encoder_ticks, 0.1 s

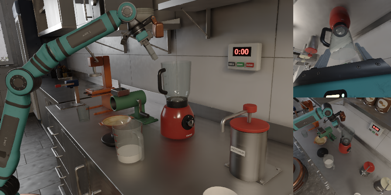R joints 28 17 49 -3 85 1, 775 -397 385, 40 -27 -87, 51 86 -4, 78. Camera 185 -1214 451, 53 81 -25, 83 -56 -6
2369,2247,2603,2013,3011,2064,78

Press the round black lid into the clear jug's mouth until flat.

2391,2145,2774,2025,2920,2054,78
